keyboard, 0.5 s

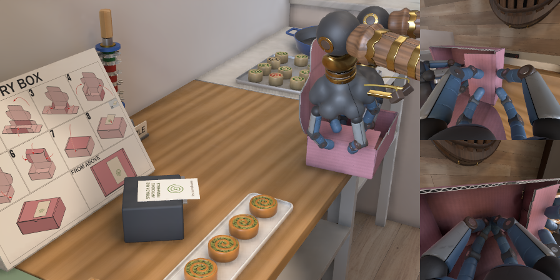R 324 623 1283, -20 91 -36, -93 -29 -21, 0, tips 0 -7 179, 9 3 180, 0 12 180, -9 3 179. L 288 560 1176, 19 91 36, 33 28 -90, 48, tips 0 35 179, 33 0 178, 0 -33 178, -35 0 179. Base. Camera 647, 0 43 90, 100 1 0

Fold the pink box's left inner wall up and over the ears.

L> d1 f30 w1 z5 index 1 -1 0 middle 0 -1 0
